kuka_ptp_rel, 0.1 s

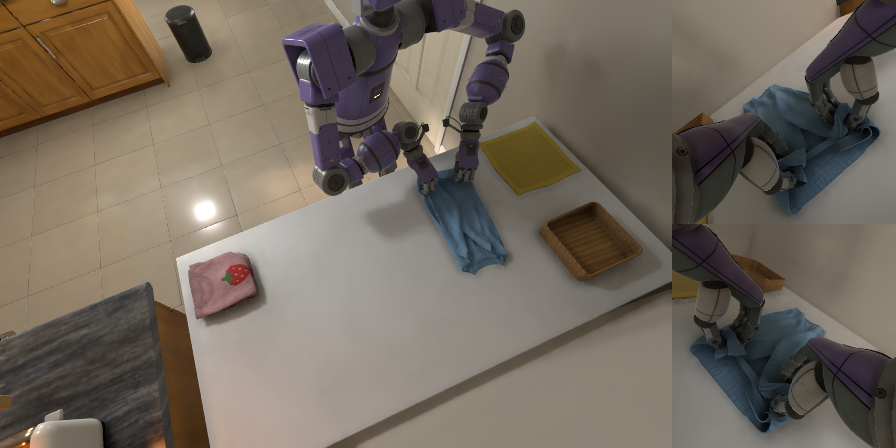R joints 42 21 -85 119 -14 -95 91, 295 37 819, 5 9 -99, 100 -8 4, 18, tips 17 30 124, 21 63 125, 4 62 124, -13 62 121. L joints 48 65 -78 123 16 -36 51, 335 146 819, -1 -10 -100, -84 54 -4, 18, tips 16 -30 125, 22 -63 125, 4 -62 125, -13 -62 122. Torso joints 492. Base. Camera 724 -550 1833, -43 20 -88, 57 82 -9

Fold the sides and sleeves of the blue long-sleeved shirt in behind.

R: PTP_REL {A1 -0.15, A2 0.04, A3 -0.10, A4 0.13, A5 -0.18, A6 -0.09, A7 0.05}
R: GRIP(25.6)
R: SET_thumb({thumb_x -1.1, thumb_y -3.2, thumb_z 0.1})
R: SET_index({index_x 0.0, index_y 1.8, index_z -0.1})
R: SET_middle({middle_x 0.0, middle_y 2.8, middle_z -0.2})
R: SET_ring({ring_x 0.0, ring_y 1.8, ring_z 0.0})
L: PTP_REL {A1 -0.29, A2 0.22, A3 0.05, A4 0.10, A5 -0.30, A6 0.18, A7 0.15}
L: GRIP(26.3)
L: SET_thumb({thumb_x -0.3, thumb_y 1.6, thumb_z 0.1})
L: SET_index({index_x 0.3, index_y -2.8, index_z -0.1})
L: SET_middle({middle_x 0.0, middle_y -2.8, middle_z 0.0})
L: SET_ring({ring_x 0.0, ring_y -2.3, ring_z 0.0})
